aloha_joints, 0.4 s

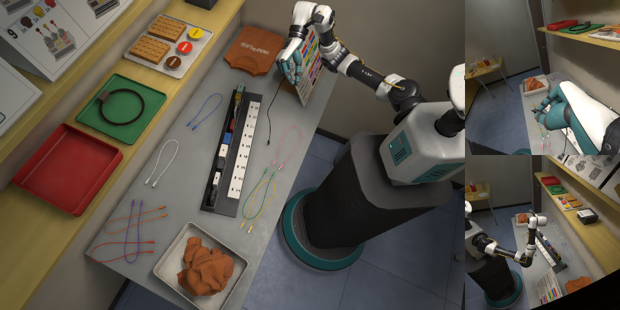R joints 53 58 110 112 -97 44, 407 -259 546, -28 66 -70, 93 38 -1, 0, tips 17 38 124, 16 56 126, 7 44 66, -10 42 59, -22 41 54. Torso joints 441. Base. Camera 694 425 1352, -5 -45 -89, -100 8 2
[0.920, 1.006, 1.917, 1.956, -1.697, 0.767, 0.00, 0.017, 0.038, 0.124, 0.016, 0.056, 0.126, 0.007, 0.044, 0.066, -0.010, 0.042, 0.059, -0.022, 0.041, 0.054, 0.441, 0.000, 0.000, 0.000]

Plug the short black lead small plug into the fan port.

[0.851, 1.052, 1.927, 1.986, -1.657, 0.718, 0.00, 0.017, 0.043, 0.123, 0.016, 0.051, 0.124, 0.007, 0.044, 0.067, -0.010, 0.042, 0.059, -0.022, 0.041, 0.054, 0.441, 0.000, 0.000, 0.000]
